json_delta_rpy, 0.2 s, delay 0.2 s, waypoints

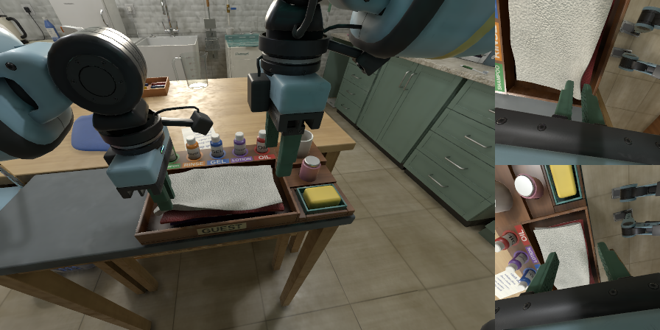R 450 -93 161, 0 0 -100, -100 0 0, 60. L 457 98 76, -1 0 -100, -100 0 1, 14. Base. Head -9 42. Camera 234 -13 339, 73 -11 -67, -15 -99 0

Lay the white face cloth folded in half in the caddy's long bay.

{"right": {"position": {"x": -0.2, "y": 0.0, "z": 0.2}, "rotation": {"roll": 0.3, "pitch": -0.9, "yaw": 0.0}}, "left": {"position": {"x": 0.0, "y": 0.0, "z": -7.0}}, "base": {"forward": 0.0, "left": 0.2, "turn_left": 0.0}, "head": {"pan": 0.1, "tilt": -0.3}}
